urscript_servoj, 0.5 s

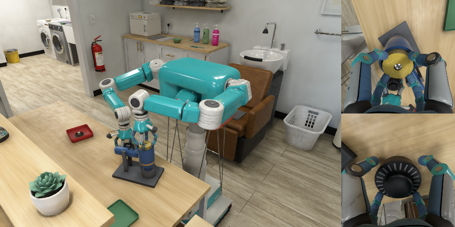R joints 65 45 -71 106 73 -86 -136, 422 -166 23, 0 -1 -100, -87 -49 1, 93, tips 0 -53 123, 55 0 123, 0 54 123, -54 0 123. L joints 91 30 -68 82 -89 98 108, 482 62 190, 0 6 -100, 80 60 3, 52, tips 0 33 123, 33 0 123, 0 -33 123, -33 0 123. Torso joints 403. Base. Camera 1053 734 819, -65 -59 -48, -67 75 -1
servoj([1.1383, 0.7872, -1.2359, 1.8522, 1.2805, -1.4961, -2.3807]) # right
rq_move(67) # right
set_thumb([0.000, -0.053, 0.123]) # right
set_index([0.055, 0.000, 0.123]) # right
set_middle([0.000, 0.054, 0.123]) # right
set_ring([-0.054, 0.000, 0.123]) # right
servoj([1.5950, 0.5190, -1.1917, 1.4349, -1.5509, 1.7164, 1.8822]) # left
rq_move(150) # left
set_thumb([0.000, 0.033, 0.123]) # left
set_index([0.033, 0.000, 0.123]) # left
set_middle([0.000, -0.033, 0.123]) # left
set_ring([-0.033, 0.000, 0.123]) # left
set_torso([0.403])
set_base([0.000, 0.000, 0.0000])

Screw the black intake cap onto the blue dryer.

rq_move(126) # right
set_thumb([0.000, -0.033, 0.122]) # right
set_index([0.019, 0.000, 0.118]) # right
set_middle([0.000, 0.018, 0.117]) # right
set_ring([-0.018, 0.000, 0.117]) # right
servoj([1.5943, 0.5189, -1.1932, 1.4354, -1.5526, 1.7156, 1.8828]) # left
rq_move(120) # left
set_thumb([0.000, 0.042, 0.123]) # left
set_index([0.041, 0.000, 0.123]) # left
set_middle([0.000, -0.041, 0.123]) # left
set_ring([-0.042, 0.000, 0.123]) # left
set_base([0.000, 0.000, 0.0001])
